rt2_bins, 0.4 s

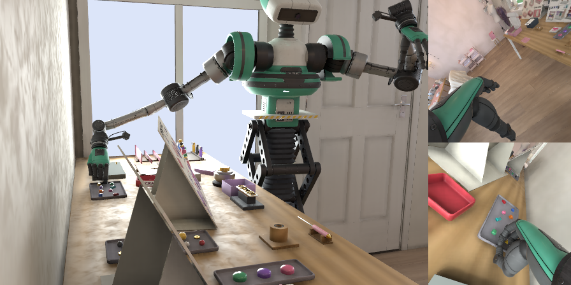R 103 -733 2, 1 0 -100, 100 3 1, 0, tips 18 38 106, 20 52 108, 6 45 62, -10 42 56, -22 41 51. L 434 275 439, 0 0 -100, -100 0 0, 96, tips 15 12 123, 21 -106 124, 4 -106 125, -13 -107 122, -28 -104 102. Base. Camera 1620 -643 391, -97 21 -15, 21 98 1

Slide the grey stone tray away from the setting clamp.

0 125 128 128 128 129 128 255 128 127 128 128 128 128 128 128 128 128 128 128 128 128 128 128 128 128 128 128 128 0 128 128 128 128 128 128 128 128 128 128 128 128 128 128 128 128 128 128
